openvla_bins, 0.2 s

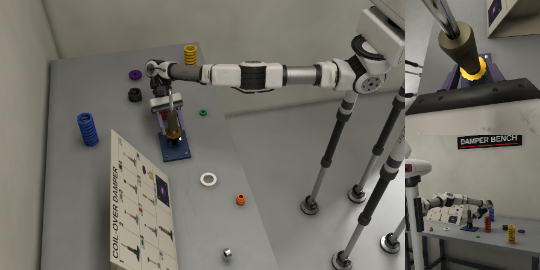R -104 -19 1482, 26 96 -3, -94 25 -22, 57. Base. Camera 1937, 0 -68 -73

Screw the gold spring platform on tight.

128 128 128 128 160 163 109 128 128 128
